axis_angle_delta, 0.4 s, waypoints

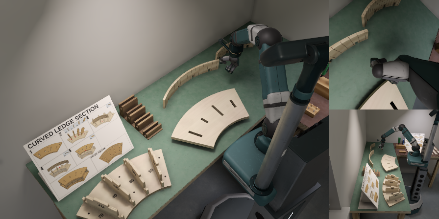R 572 -192 122, -2 60 -80, 2 -80 -60, 0, tips 55 49 67, 20 35 73, 6 36 72. Base. Camera -368 795 1322, 56 -36 -75, -54 -84 0

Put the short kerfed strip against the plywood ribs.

position: 0.0 0.0 0.0; thumb: 0.0 0.0 0.0; index: 0.0 0.0 0.0; middle: 0.0 0.0 0.0
base: 11.6 -0.8 -8.4
